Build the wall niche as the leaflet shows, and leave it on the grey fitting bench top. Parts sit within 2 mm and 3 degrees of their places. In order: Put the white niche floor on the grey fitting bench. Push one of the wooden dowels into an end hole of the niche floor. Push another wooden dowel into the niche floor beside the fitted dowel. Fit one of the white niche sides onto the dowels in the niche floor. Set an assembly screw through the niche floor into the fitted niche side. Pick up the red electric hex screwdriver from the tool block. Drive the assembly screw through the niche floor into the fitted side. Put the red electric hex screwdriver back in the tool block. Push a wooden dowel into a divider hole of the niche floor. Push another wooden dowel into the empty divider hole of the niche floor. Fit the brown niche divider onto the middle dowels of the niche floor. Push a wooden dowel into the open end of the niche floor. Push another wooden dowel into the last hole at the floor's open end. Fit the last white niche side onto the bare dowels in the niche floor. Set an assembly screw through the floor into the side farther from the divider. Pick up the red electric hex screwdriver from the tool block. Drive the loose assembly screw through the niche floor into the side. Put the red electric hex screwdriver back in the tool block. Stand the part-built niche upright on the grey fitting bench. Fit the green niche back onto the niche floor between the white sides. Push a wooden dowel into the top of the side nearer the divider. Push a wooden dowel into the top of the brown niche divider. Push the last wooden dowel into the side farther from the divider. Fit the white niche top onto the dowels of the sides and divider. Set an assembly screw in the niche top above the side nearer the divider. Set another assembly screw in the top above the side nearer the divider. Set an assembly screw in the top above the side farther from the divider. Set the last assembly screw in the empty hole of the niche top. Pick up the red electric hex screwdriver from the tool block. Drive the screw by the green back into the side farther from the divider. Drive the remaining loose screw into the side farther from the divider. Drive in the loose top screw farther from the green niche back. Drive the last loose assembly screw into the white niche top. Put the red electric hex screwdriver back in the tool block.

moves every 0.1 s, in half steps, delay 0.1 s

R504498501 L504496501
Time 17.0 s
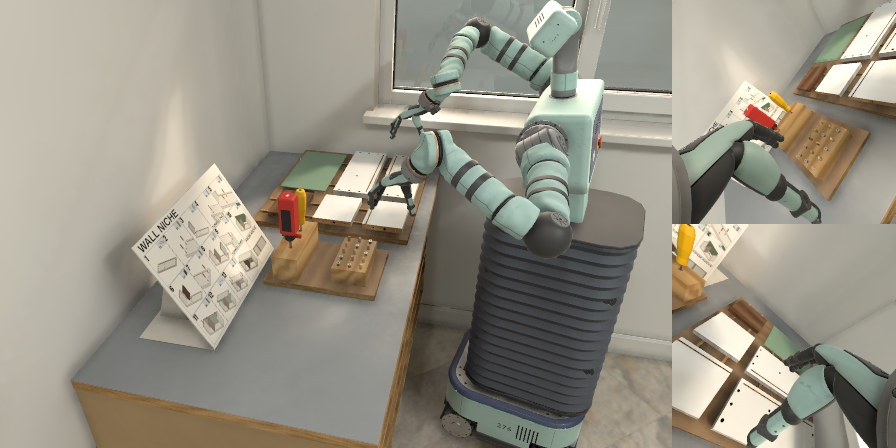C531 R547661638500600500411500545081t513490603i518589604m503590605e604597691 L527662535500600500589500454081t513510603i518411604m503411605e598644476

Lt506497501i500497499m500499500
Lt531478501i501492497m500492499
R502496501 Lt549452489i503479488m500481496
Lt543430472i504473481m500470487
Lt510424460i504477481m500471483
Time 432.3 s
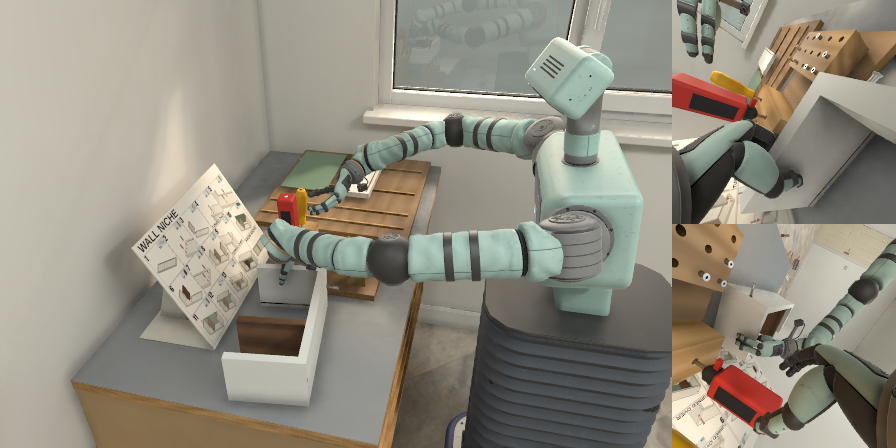C531 R479670554406534493508500400064t512501604i520577606m505577605e579649618 L460702522478598503489501401011t512478604i520454605m506454605e520642453

R503516497500500500500
R503502497
hold
hold
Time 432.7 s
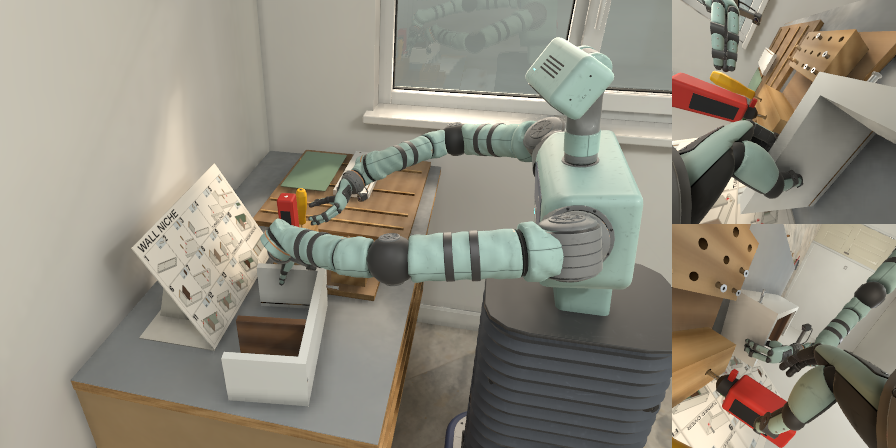C531 R479676553406534493508500400064t512501604i520577606m505577605e580653616 L460702522478598503489501401011t512478604i520454605m506454605e520642453

R502496499
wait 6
R503496497
hold
hold
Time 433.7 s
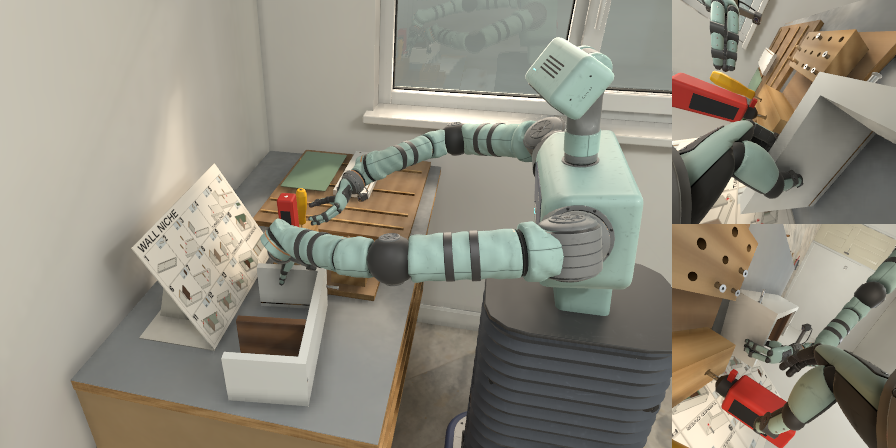C531 R479675553406534493508500400064t512501604i520577606m505577605e580653617 L460702522478598503489501401011t512478604i520454605m506454605e520642453

R484502498
R464510497
R456516495
R454516494e466530456
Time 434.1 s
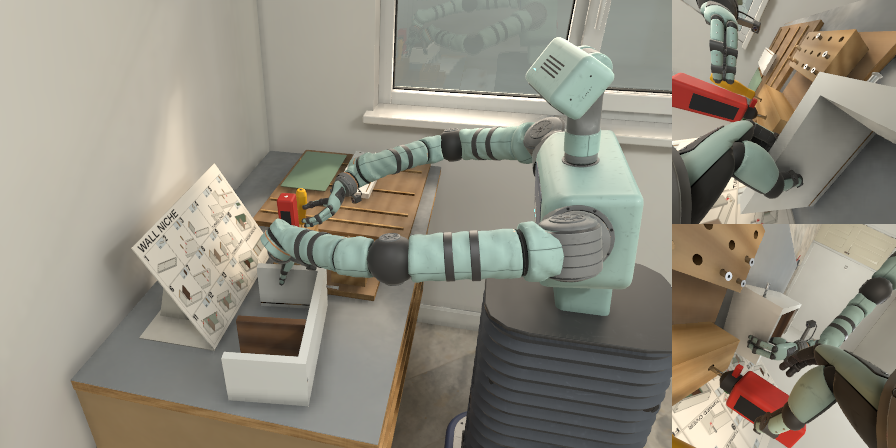C531 R473677553406534492508500400064t512501604i520577606m505577605e577656613 L460702522478598503489501401011t512478604i520454604m506454605e520642454

R458514495e466522456
R460512496e470518455
R462510496e470514455
R466510495500500500500e470512455
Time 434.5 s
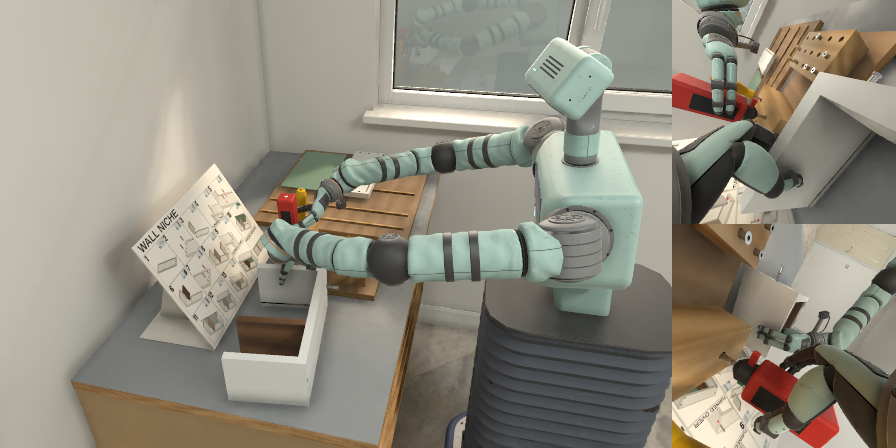C531 R463681552406534492508500400064t512501604i520577606m505577605e571661604 L460702522478598503489501401011t512478604i521454604m506454605e520642453

R470510494e474508458
R476508496
R488502497 Lt507456475m497524482
hold
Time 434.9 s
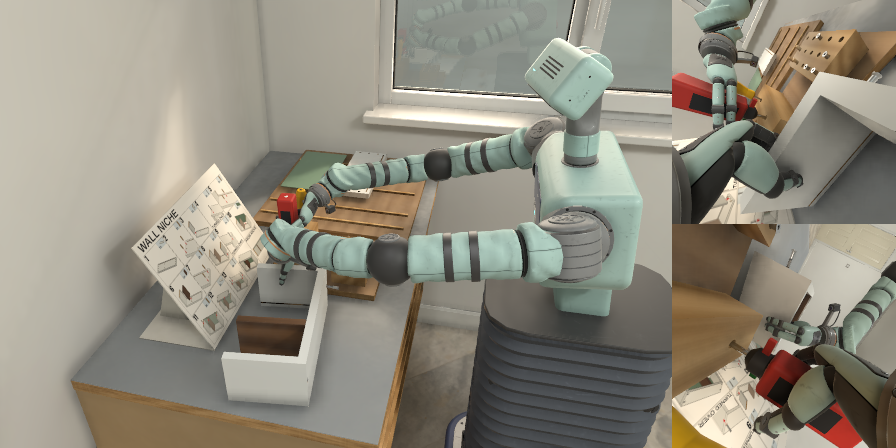C531 R456684551406534492509500400064t512501604i520577606m505577605e565663596 L460702522478598503489501401011t512478604i521454605m506454605e520642453

hold
hold
hold
R502496501
hold
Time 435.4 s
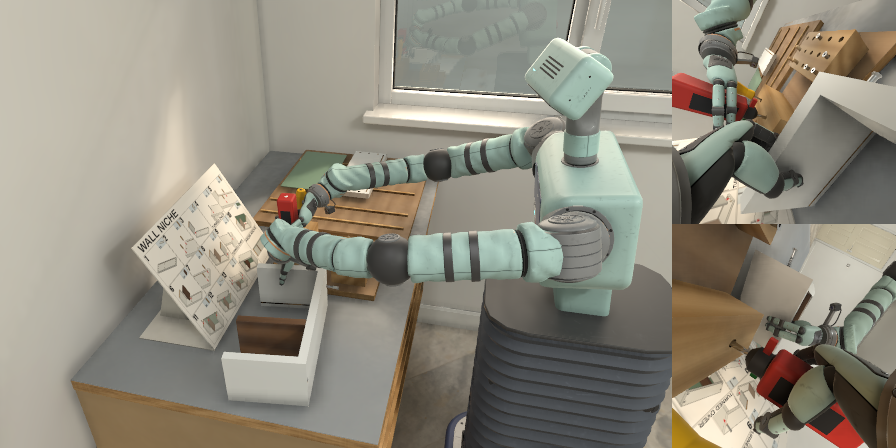C531 R456684551406534492508500400064t512501604i520577606m505577605e565663595 L460702522478598503489501401011t512478604i521454605m506454605e520642453

R504494501
hold
hold
hold
Rt502515500i497487499m498487500
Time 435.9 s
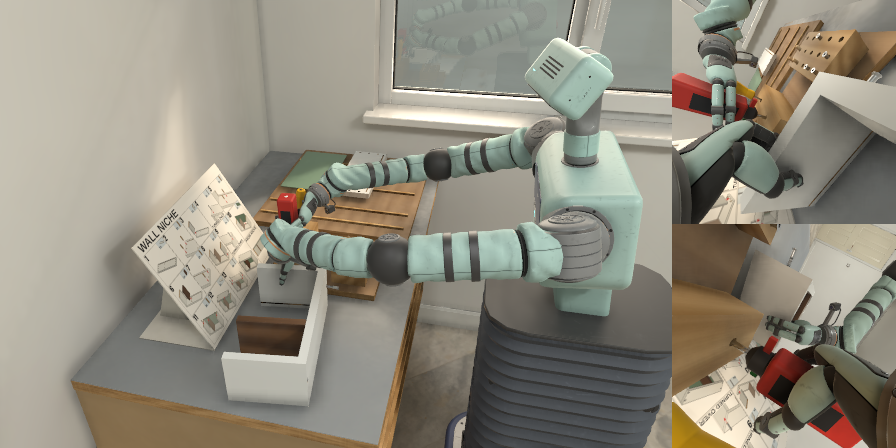C531 R456684552406534492508500400064t512501604i520577606m505577605e565663595 L460702522478598503489500401011t512478604i521454605m506454605e520642453

Rt504527500i498481500m498483501
Rt504536497i499476497m498478495
Rt504534494i500477494m500478492
Rt505538487i499477492m501479490
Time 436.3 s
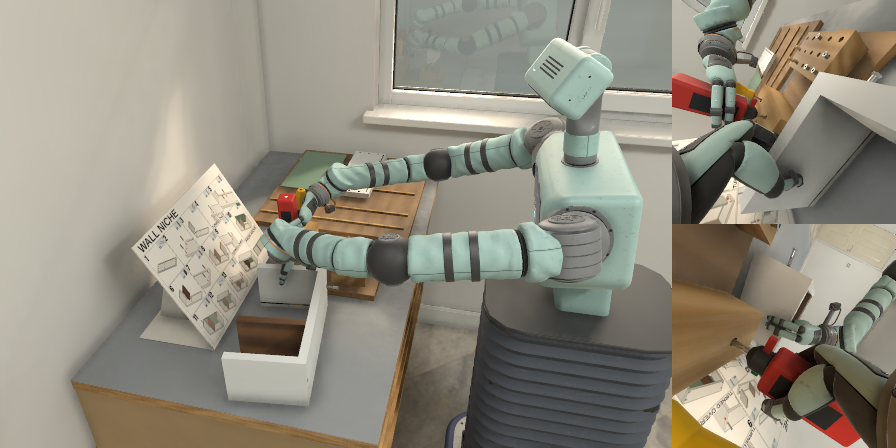C531 R456684552406534492508500400026t514519605i519559605m503557603e565663595 L460702522478598503489500401011t512478604i521454604m506454605e520642453

Rt504538487i498478491m501481488
Ri497479490m501482486
R503498497m501483486
Rm501483485
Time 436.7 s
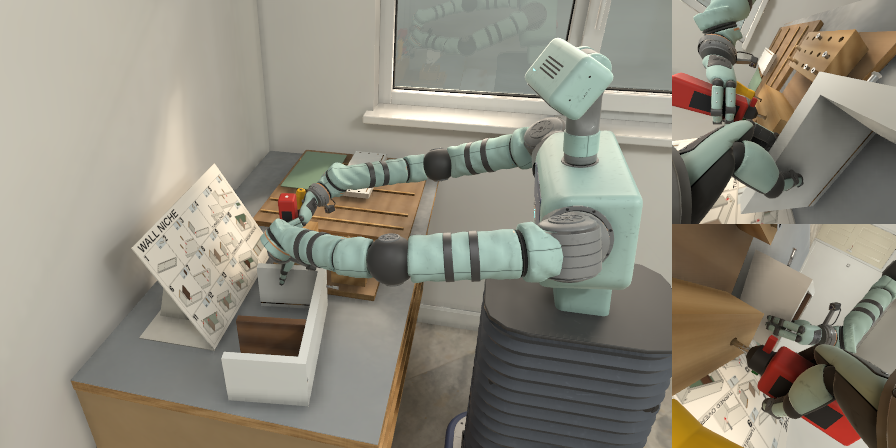C531 R456684552406534492508500400018t514519606i518554602m504546597e565663595 L460702522478598503489500401011t512478604i521454604m506454605e520642453

Ri501482492
hold
hold
hold
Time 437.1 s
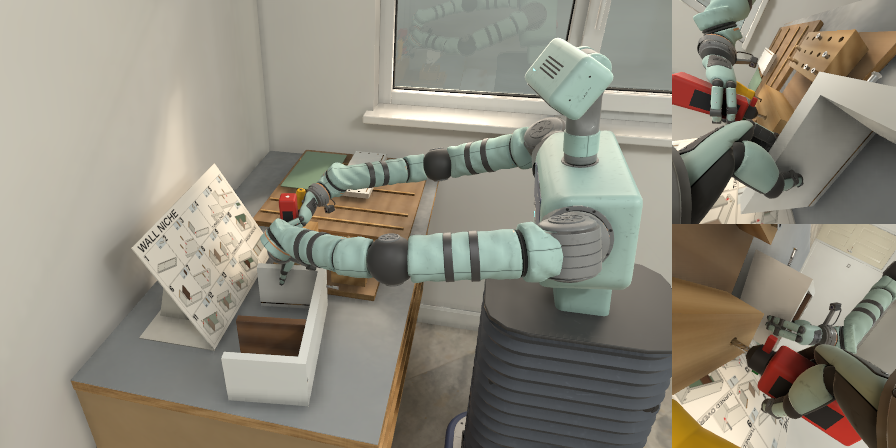C531 R456684552406534492509500400017t514519606i521553602m504543594e565663595 L460702522478598503489501401011t512478604i521454605m506454605e520642453

R504476499
R504454499
R504436499
R505428497
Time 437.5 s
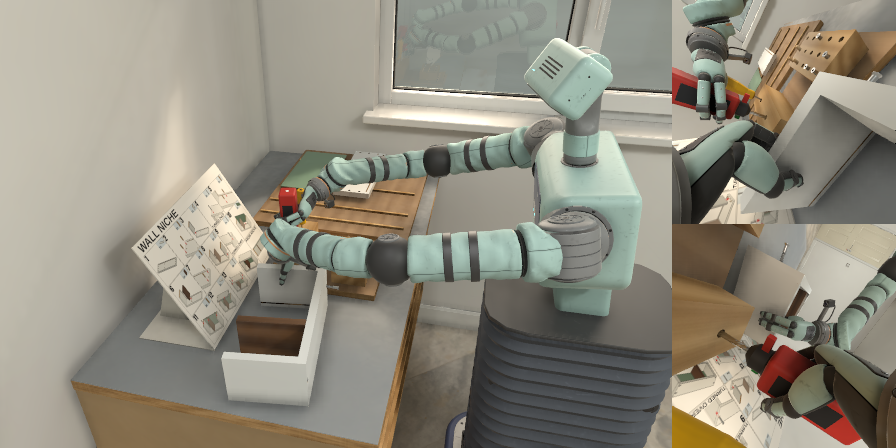C531 R456678552406534492508500400017t515519606i522553602m504543594e565661597 L460702522478598503489500401011t513478604i521454605m506454605e520642453

R504426499
R506428500500498500500e491454510
R520436495506494502500
R534448490510490503500
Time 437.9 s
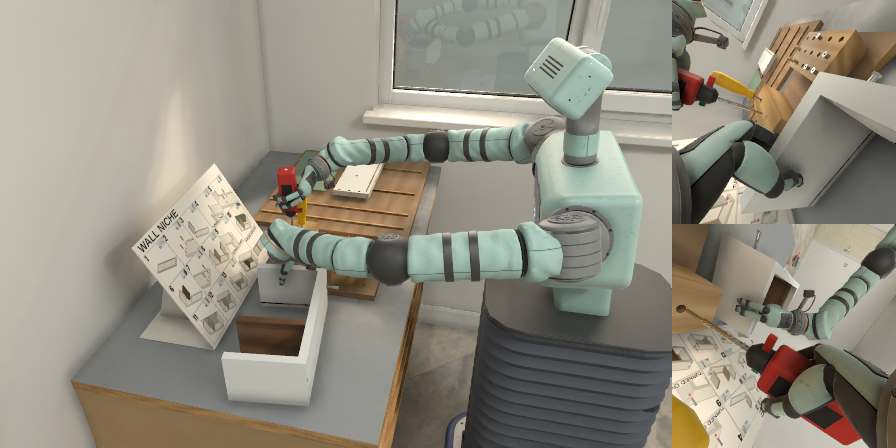C531 R457663552406533491509501400017t515519606i522553601m504543594e564652601 L460702522478598503489500401011t513478604i521454605m506454605e520642453

R541470484517486507500
R541490478522480510500
R540500475524476510500
R540502475524476510500
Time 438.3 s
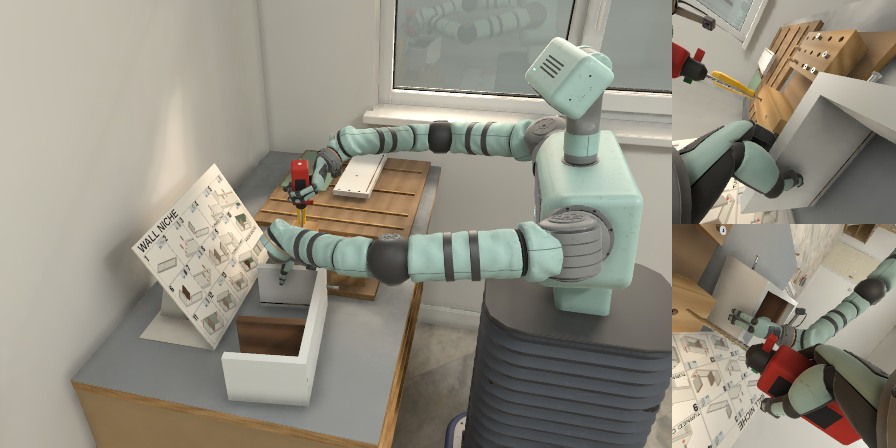C531 R465658548406529484521515403017t515519606i522553601m504543594e567647606 L460702522478598503489500401011t512478604i521454604m506454605e520642453

R542500476524478510500
R542500476525478509500
R539502477525476509500
R539500477524476510500e499490504
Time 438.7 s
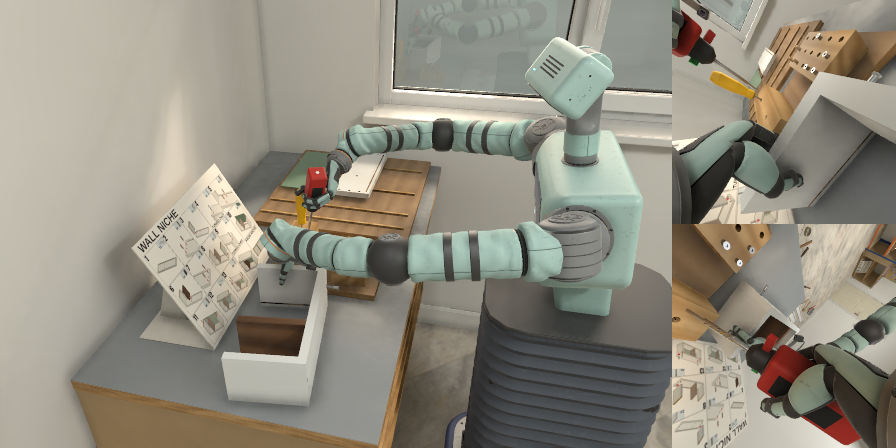C531 R474659542407526473535535413017t515519606i522553601m504543594e569646609 L460702522478598503489500401011t512478604i521454605m506454605e520642453

R540500475524478510500e499486504
R540500475525478509500e498486501
R540498475527476509500
R540500475526476511500
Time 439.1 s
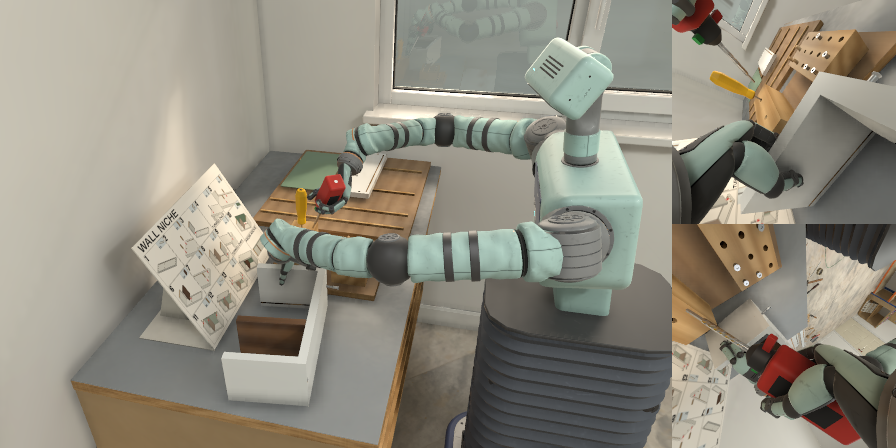C531 R482660537411524462545553429016t515519606i522553601m504543594e570643610 L460702522478598503489500401011t512478604i521454604m506454605e520642453

R539500477524478510500
R539498477525478509500
R538498475525478509500
R538500475525478509500
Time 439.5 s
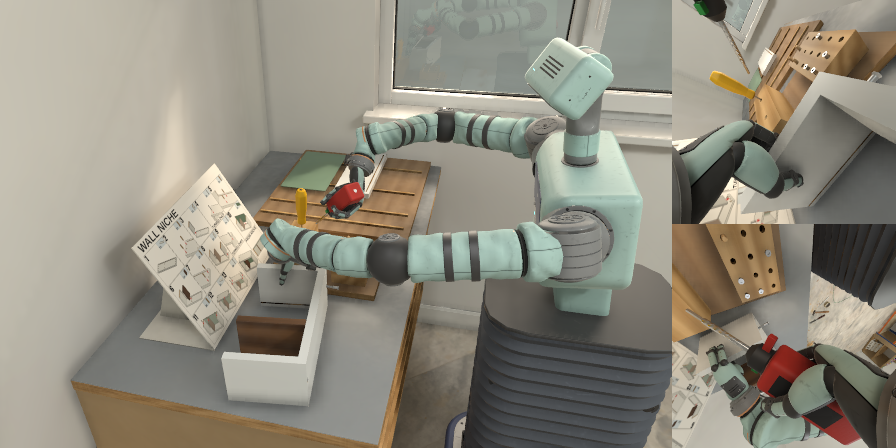C531 R491661532416525451551570449016t515519606i522553601m504543594e570641611 L460702522478598503489500401011t512478604i521454605m506454605e520642453

R540498475524476510500
R540498475524476510500
R540500475525478509500
R540500475525478509500
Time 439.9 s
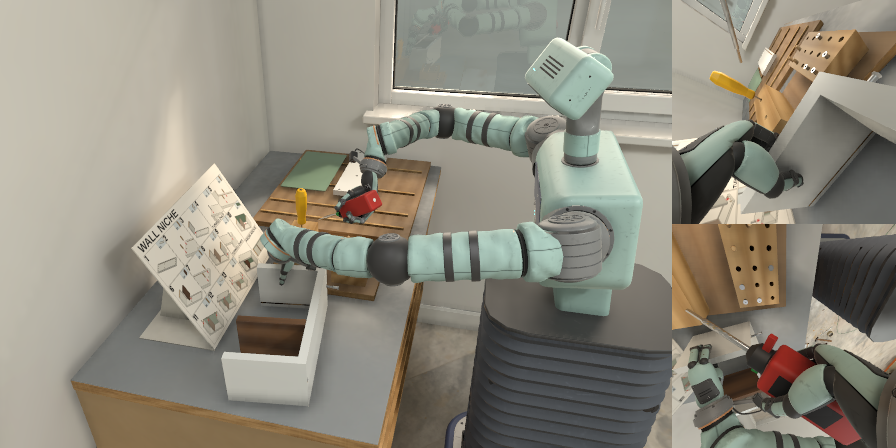C531 R499662526423528442551581472016t515519606i522553601m504543594e569637611 L460702522478598503489500401011t512478604i521454605m506454605e520642453

R538498475525478509500
R538498475525478509500
R540498475524478510500e487474486
R539498477524478510500
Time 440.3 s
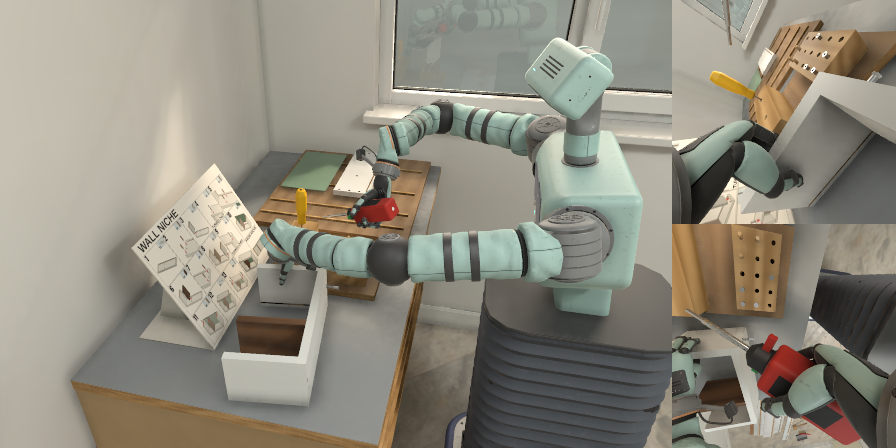C531 R508662521431534436547588496016t515519606i522553601m504543594e567633609 L460702522478598503489500401011t512478604i521454605m506454605e520642453

R537498477527476509500
R538498475527476509500
R540498473525478509500
R540498473524478510500
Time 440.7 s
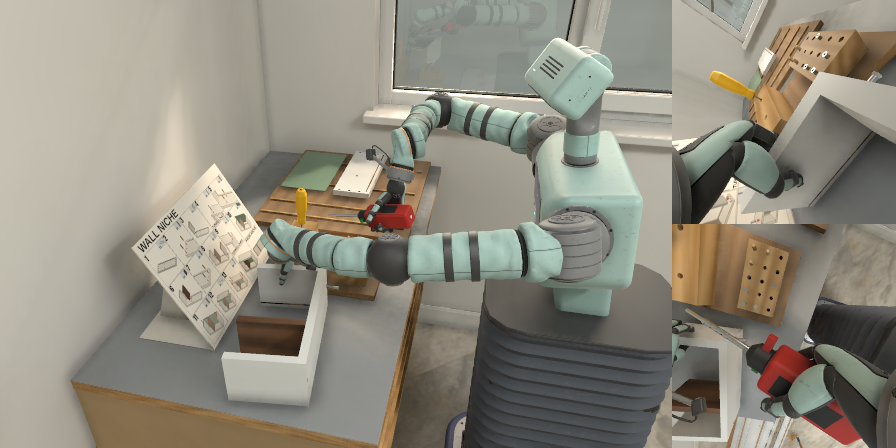C531 R516663515440541432538590521016t515519606i522553601m504543594e564627605 L460702522478598503489500401011t512478604i521454605m506454605e520642453

R540498475524478510500
R540500475525478509500
R538506475525478509500
R535516476524478510500
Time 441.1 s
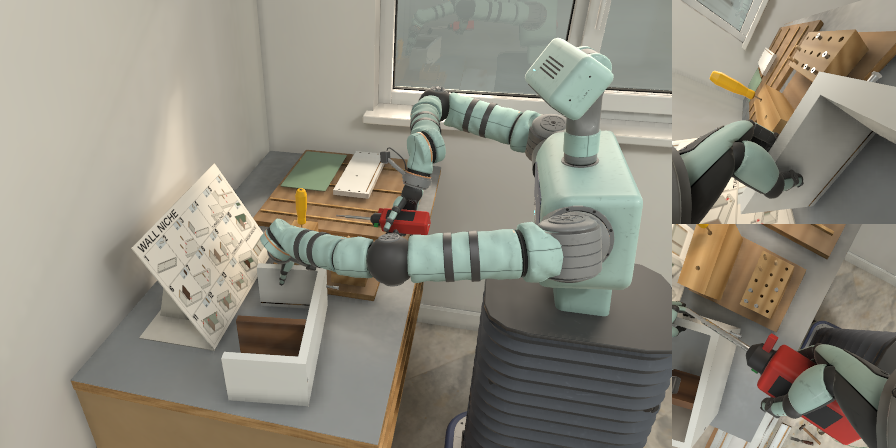C531 R525664510448550430525587543016t515519606i522553601m504543594e560621599 L460702522478598503489500401011t512478604i521454605m506454605e520642453

R530544481523480508500
R522574487519484505500
R512590493512490503500
R507598498507494504500
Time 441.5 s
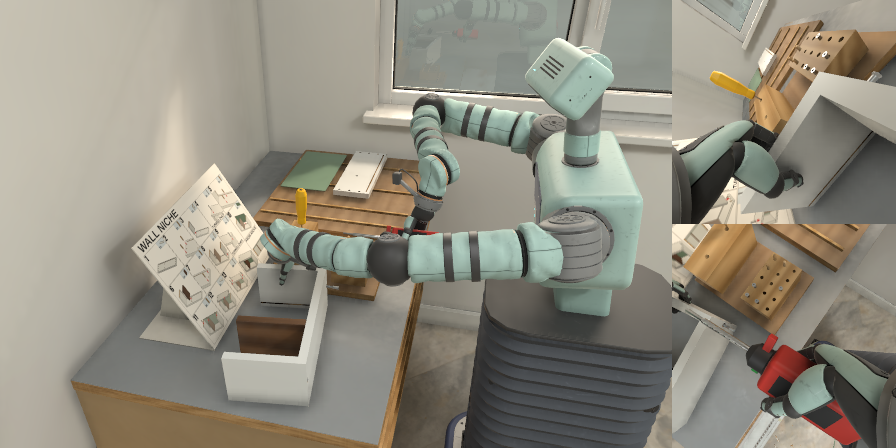C531 R530677506455557432513580559016t515519606i522553601m504543594e556623592 L460702522478598503489501401011t512478604i521454605m506454605e520642454

R504600501505496503500
R503596503506496502500
R504590501506496502500
R502578501504498501500
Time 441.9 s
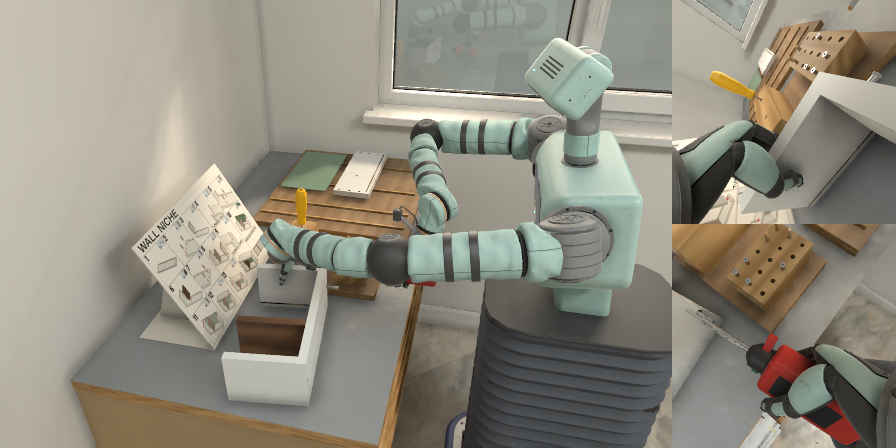C531 R531700506456559433508577563016t515519606i522553601m504543594e555640590 L460702522478598503489500401011t512478604i521454605m506454605e520642453

R501556502502498501500
R503534503502498501500
R504516501
R502502501
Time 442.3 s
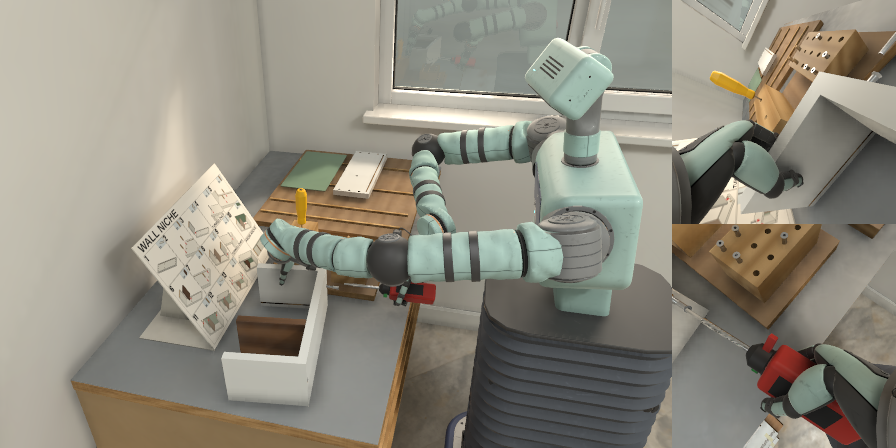C531 R531712506457560433506576564016t515519606i522553601m504543594e556649589 L460702522478598503489500401011t512478604i521454605m506454605e520642453

hold
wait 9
R502498501 Lt505456474i495519490m497523482
hold
hold
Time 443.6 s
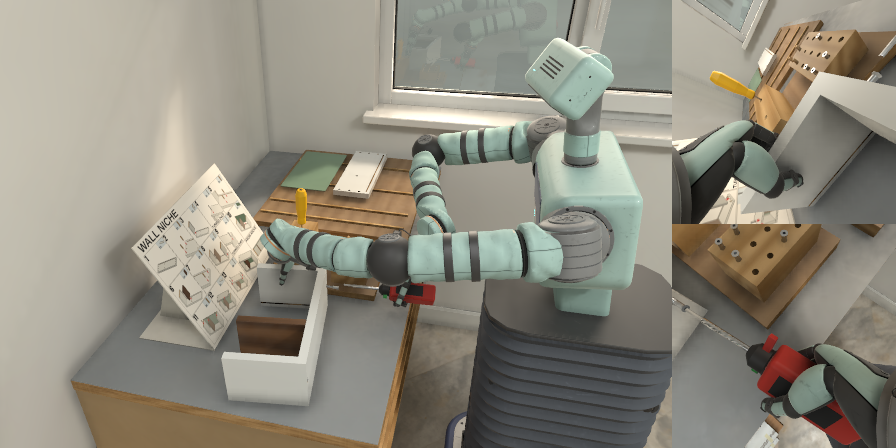C531 R531712506457560433507576564016t515519606i522553601m504543594e556650588 L460702522478598503489501401011t512478604i520454605m506454605e520642453

Li496518491
R500496500
R494498500501500498500
R487502503
R491502502501498498500
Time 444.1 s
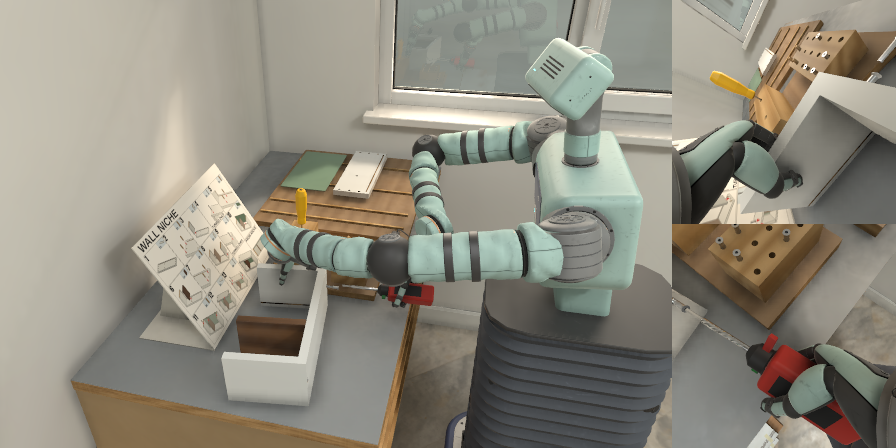C531 R529713506457560433507576564016t515519606i522553601m504543594e556650588 L461702522478598503489501401011t512478604i520454605m506454605e520642453

R498498501
R499498502
hold
R500498500
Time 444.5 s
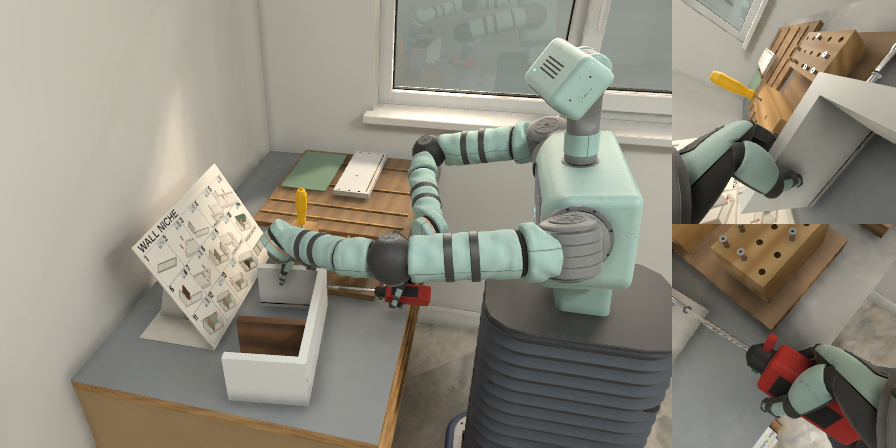C531 R528714507458561432507576564016t515519606i522553601m504543594e557650589 L461702522478598503489501401011t512478604i520454605m506454605e520642453

hold
R500498500
hold
R500498500
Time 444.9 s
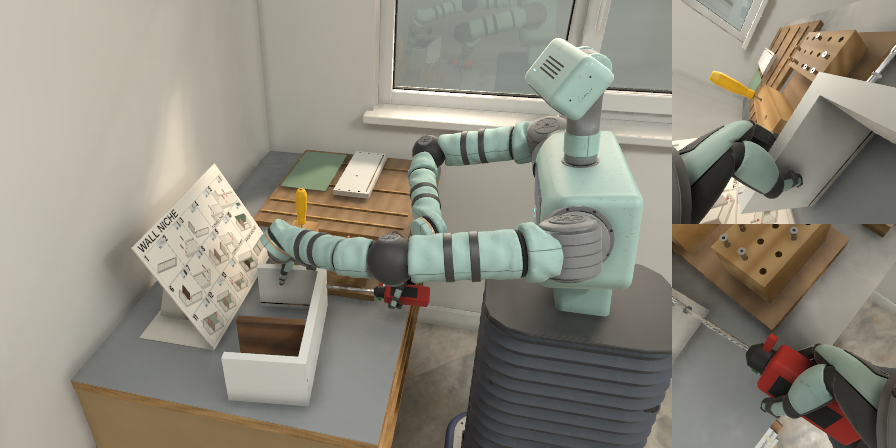C531 R528714507458561432507576564016t515519606i522553601m504543594e557650588 L461702522478598503489501401011t512478604i520454605m506454605e520642453

R500498500
R500498500
R499498502
R500498500
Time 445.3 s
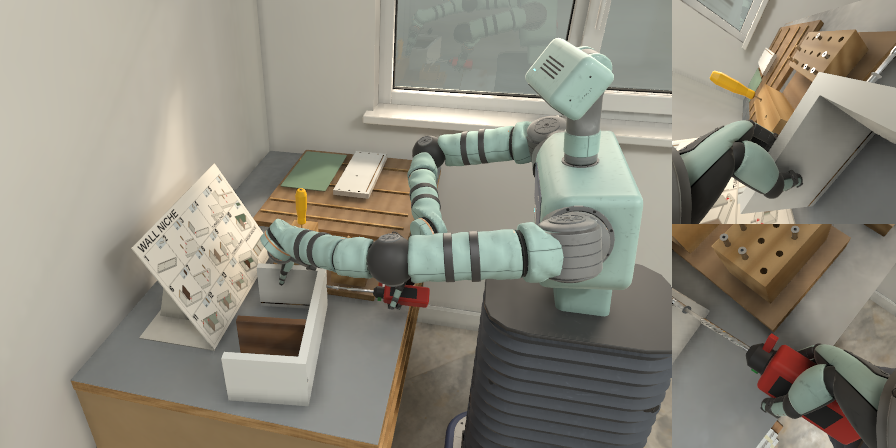C531 R527714507458561432507576564016t515519606i522553601m504543594e557651588 L460702522478598503489501401011t512478604i520454605m506454605e520642453

R500498500
R500498500
hold
R500496500
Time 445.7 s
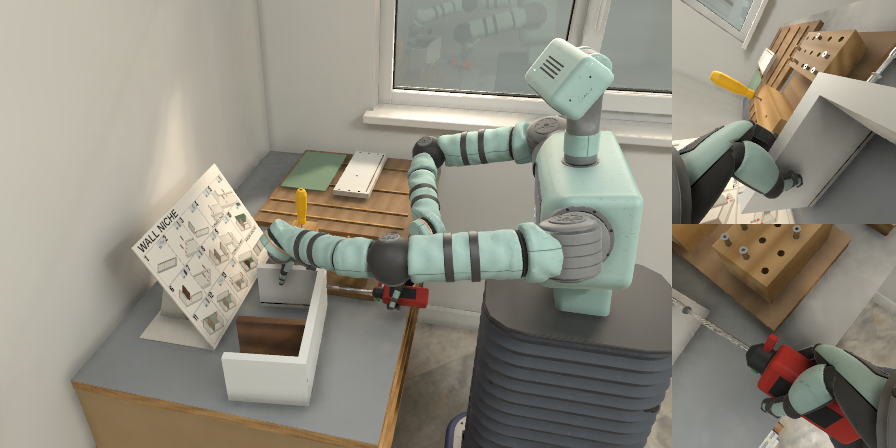C531 R527715507458561432507576564016t515519606i522553601m504543594e557651588 L460702522478598503489501401011t512478604i520454605m506454605e520642453

R498496501e504508501
R498494501e504506501 L504498499
Re500498500 L506498500
R498492501 L509498498
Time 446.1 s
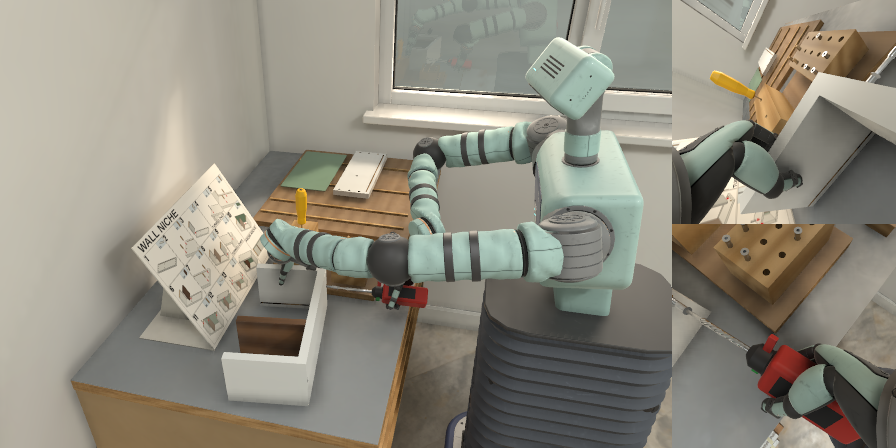C531 R526714507458561433507576564016t515519606i522553601m504543594e557652588 L460702522478598503489501401011t511478604i520454605m506454605e520642454

R498490501 L509498498
R498490501 L511498499
R496490501
hold
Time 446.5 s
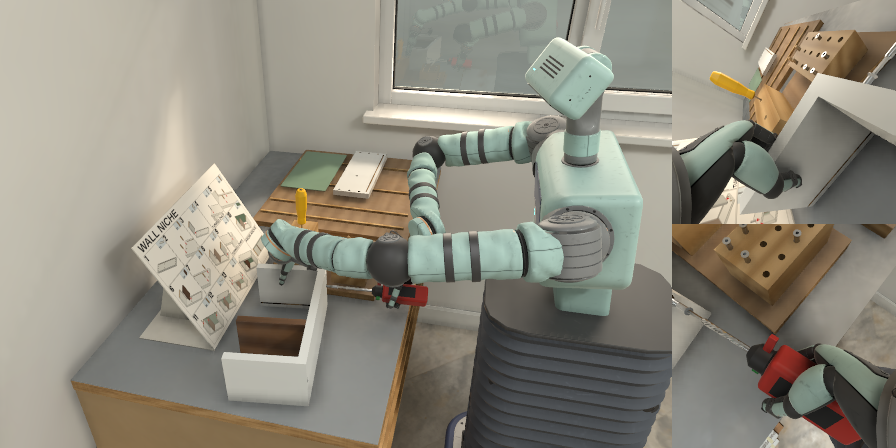C531 R526714507458561433508576564016t514520606i522553601m504543594e557651589 L461703522478597503490501401011t511478604i519454605m506454605e520641452

hold
hold
R496494501
R496494501
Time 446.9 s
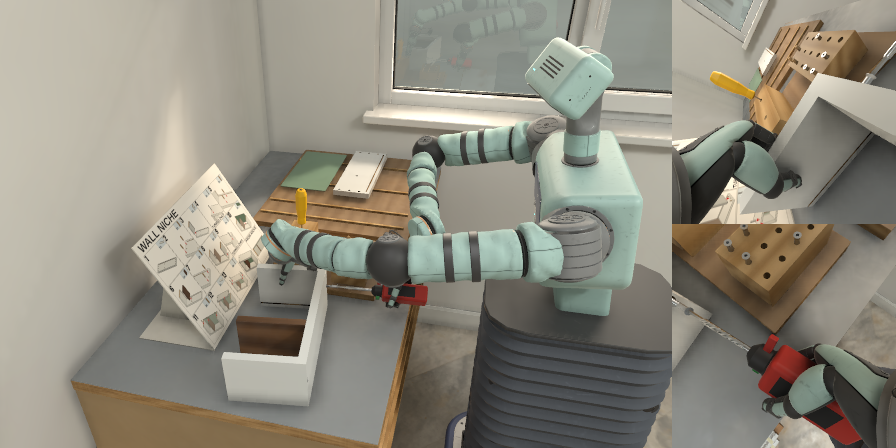C531 R526713507458561433508576564016t514520606i522553601m504543593e557651588 L461703522478598503490501401011t511478604i519454605m506454605e520641452

R496494501
hold
R496494501
hold
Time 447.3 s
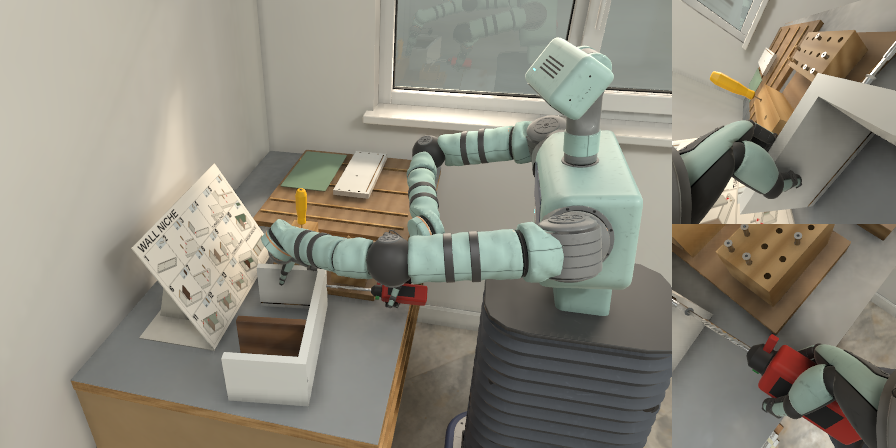C531 R526713507458561433508576564016t514520606i522553601m504543593e557651588 L461703522478598503490501401011t511478604i519454605m506454605e520641452

R494494500 Lt508456474
hold
hold
hold
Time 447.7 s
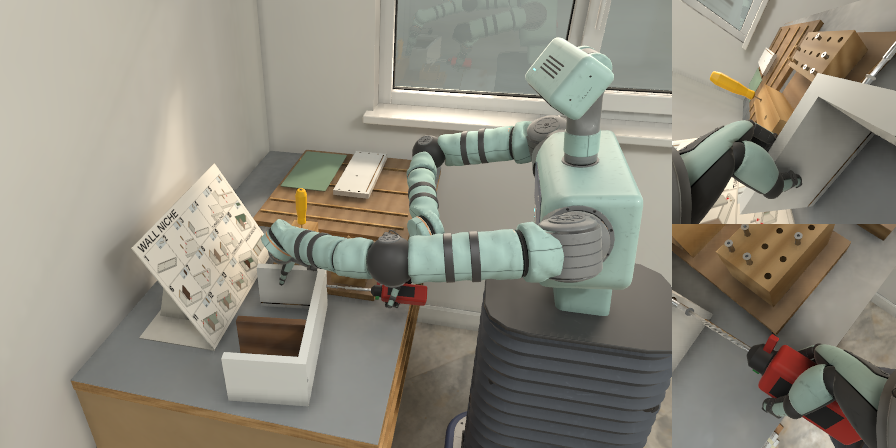C531 R526713507458561433508576564015t514520606i522553601m504543593e557651588 L461702522478597503490501401011t511478604i519454605m506454605e520641452

hold
hold
hold
hold
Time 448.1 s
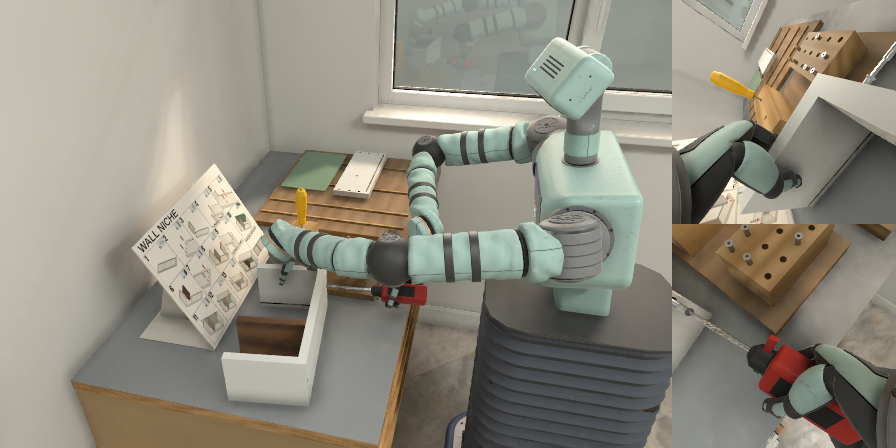C531 R526713507458561433508576565015t514520606i522553601m504543593e557650588 L461702522478597503490501401011t511478604i519454605m506454605e520641452

hold
hold
hold
hold
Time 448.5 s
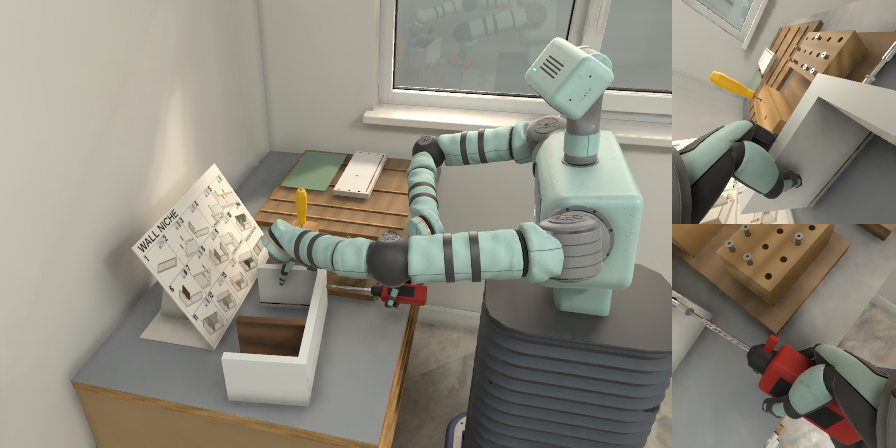C531 R526713507458561433508576565015t514520606i522553601m504543593e557650588 L461702522478597503490501401011t511478604i519454605m506454605e520641452

hold
hold
hold
hold
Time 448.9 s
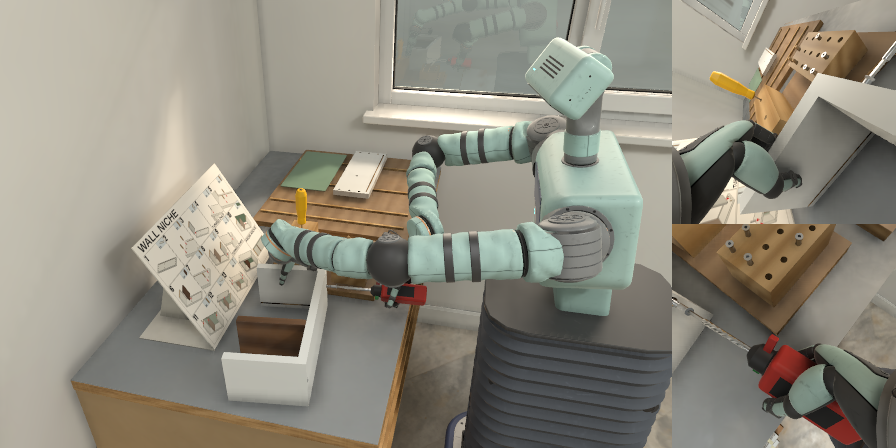C531 R525713507458561433508576565015t514520606i522553601m504543593e557650588 L461702522478598503490501401011t511478604i519454605m506454605e520641452

hold
hold
hold
hold
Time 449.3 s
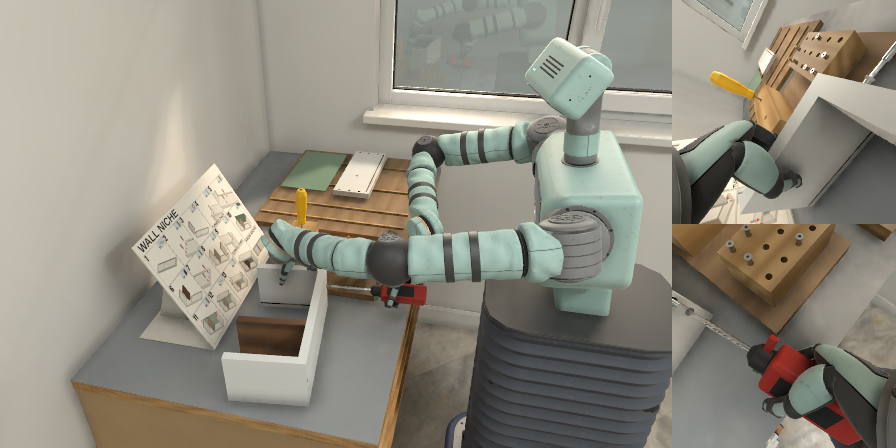C531 R525713507458561433508576565015t514520606i522553601m504543593e557650588 L461702522478598503490501401011t511478604i519454605m506454605e520641452

hold
hold
hold
Lt509456474m497524482
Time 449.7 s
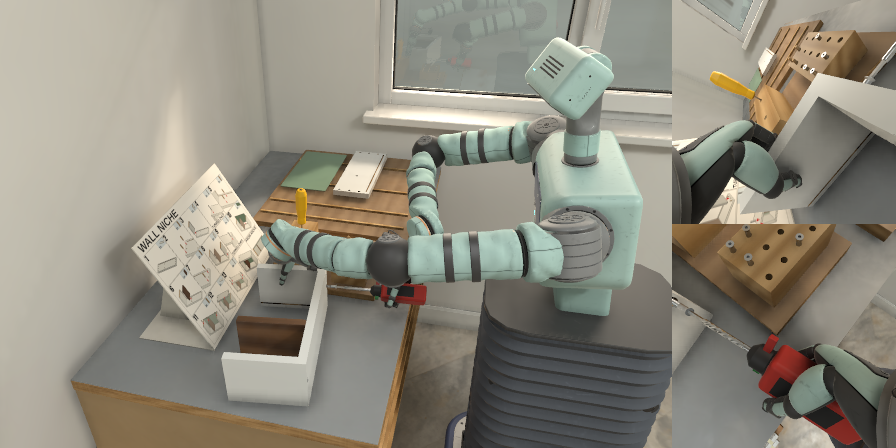C531 R525713507458561433508576565015t514520606i522553601m504543593e557650588 L461703522478598503490501401011t511478604i519454605m506454605e520641452

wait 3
R496494501
hold
R493494502
hold
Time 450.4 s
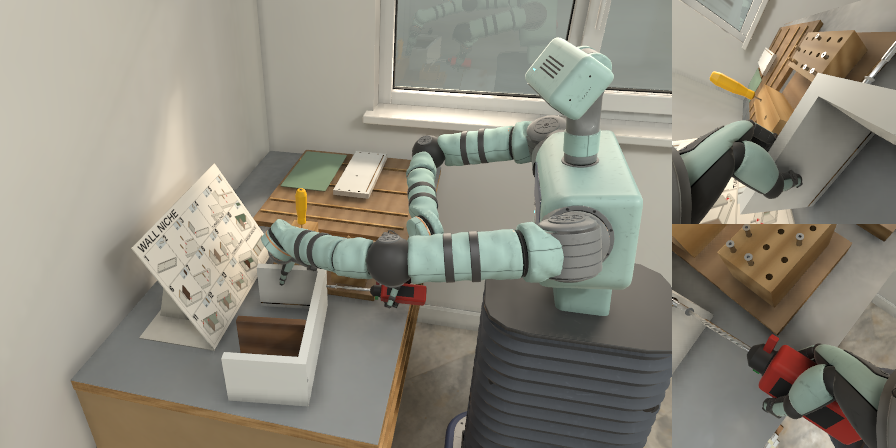C531 R525713507458561433508576565015t513520606i522553601m504543593e557650588 L461702522478597503489501401011t511478604i519454605m506454605e520641452

R491494502
hold
L510498501
hold
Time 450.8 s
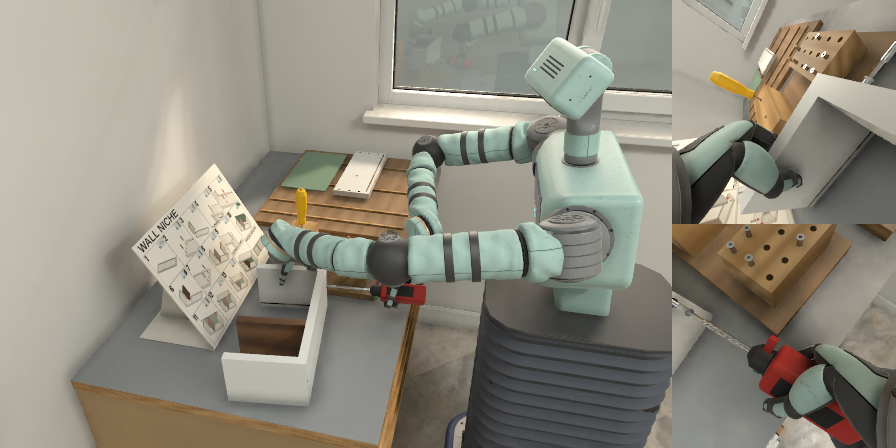C531 R525713507458561433508576565015t513520606i522553601m504543593e557650588 L461702522478597503489501401011t511478604i519454605m506454605e520641452

R491494502
hold
hold
R491494502
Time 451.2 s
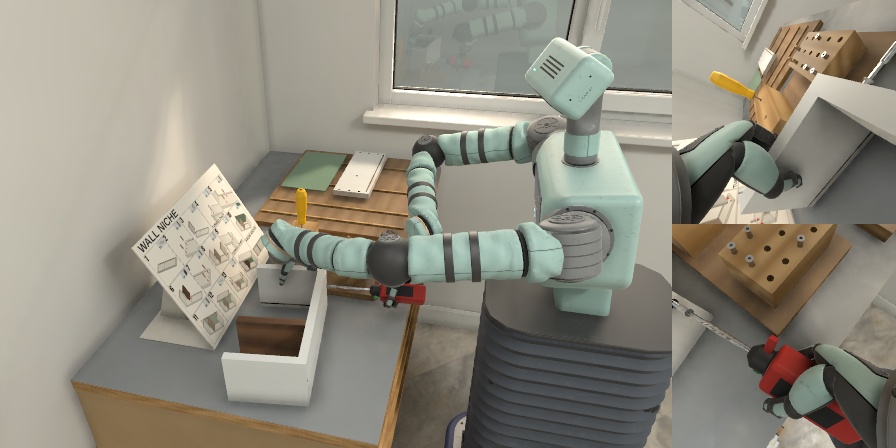C531 R525713507458562433508576565015t513520606i522553601m504543593e557650588 L461702522478597503489501401011t511478604i519454605m505454605e520641452

hold
R491494502
hold
hold
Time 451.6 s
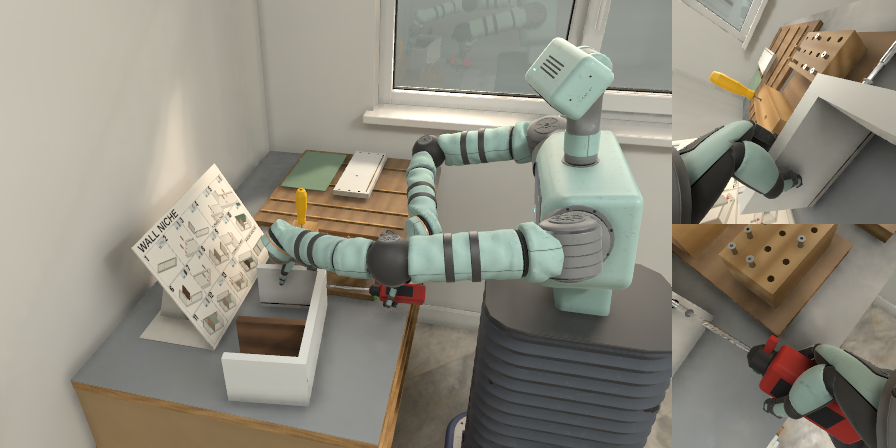C531 R525713507458562433508576565015t512521606i522553601m504543593e557650588 L461702522478597503489501401011t511478604i519454605m505454605e520641452

R489494501
hold
Lt508456475i496520489m498522486
hold
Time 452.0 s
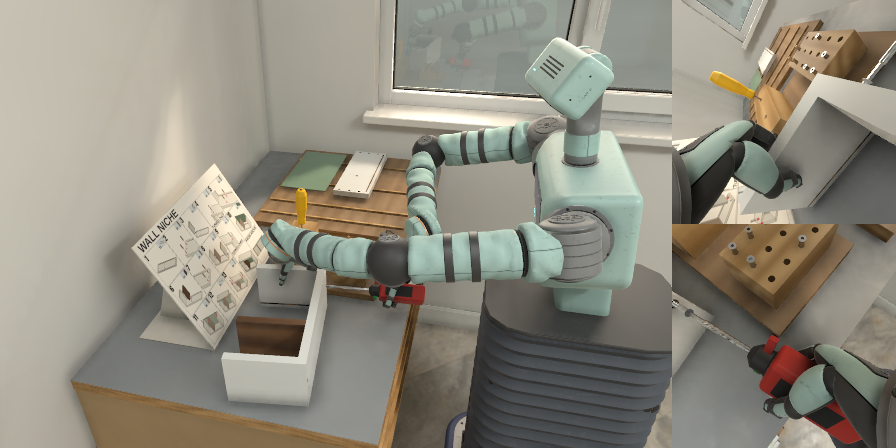C531 R524713507458561433508576565015t512521606i522553601m504543593e557650588 L461702522478597503490501401011t511478604i519454605m505454605e520641452

R491494502
R489494501
hold
R489494501
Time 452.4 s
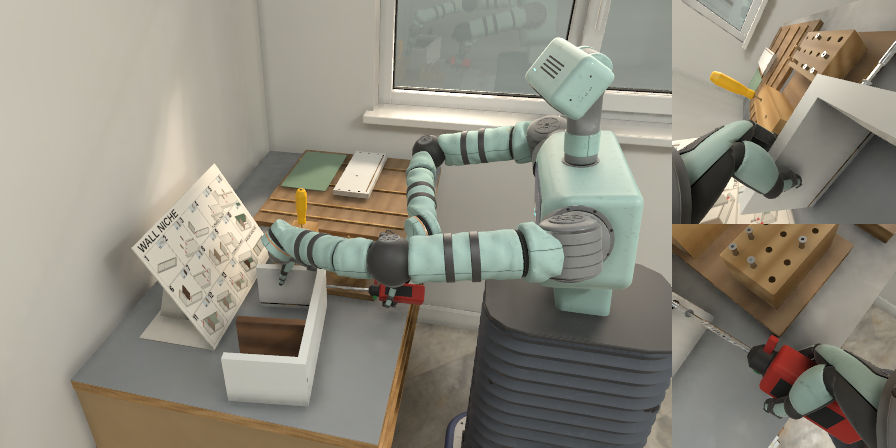C531 R524713507458562433508576565014t512521606i522553601m504543593e557650588 L461702522478597503490501401011t510478604i519454605m505454606e520641452

hold
hold
R489494501
R489494501
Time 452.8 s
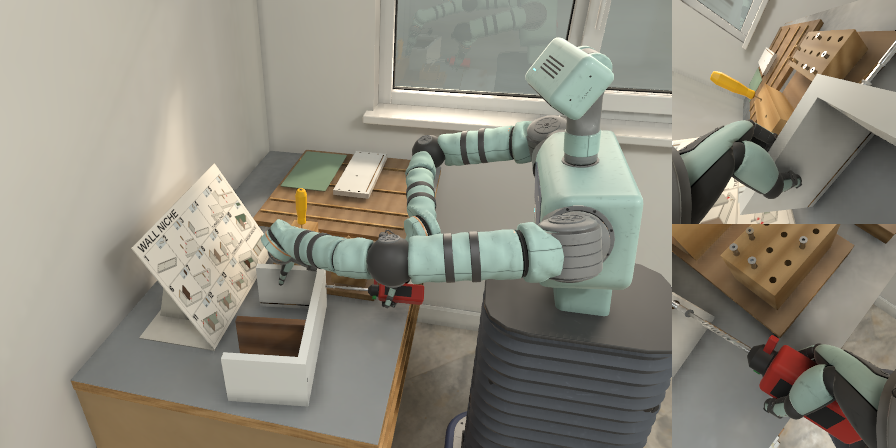C531 R524713507458562433508576565014t512521605i522553601m504543593e556650588 L461702522478597503490501401011t510478604i519454605m505454606e520641452

hold
R489494501
hold
R489494501
